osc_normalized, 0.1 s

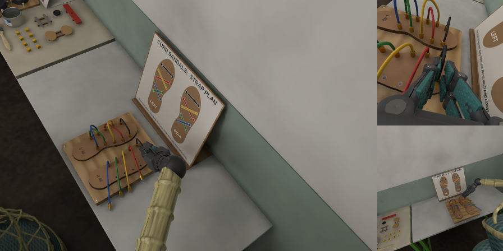R 749 -141 90, -2 77 -64, 100 3 0, 11. Base. Camera 457 -715 1206, 37 43 -82, 83 -55 8

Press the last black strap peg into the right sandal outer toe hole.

[-0.009, 0.015, -0.016, 0.000, 0.000, 0.000, 0.99, 0.000, 0.000, 0.000]
